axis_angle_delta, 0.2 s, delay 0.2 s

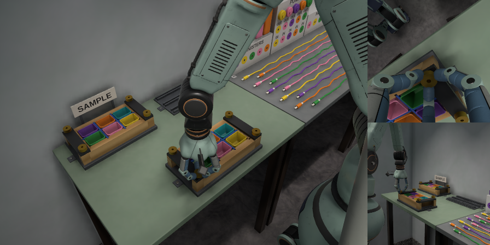R 285 199 860, 0 0 -100, 91 42 0, 18, tips 0 -17 145, 15 9 145, -15 9 146. Base. Camera -93 534 1496, 59 -46 -67, -65 -76 -5

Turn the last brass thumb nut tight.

position: 0.0 0.0 0.1; rotation: 0.00 0.00 -1.00 45.0; gripper: 2.1; thumb: 0.0 2.8 -1.8; index: -3.5 -1.8 -2.8; middle: 3.4 -2.2 -2.9
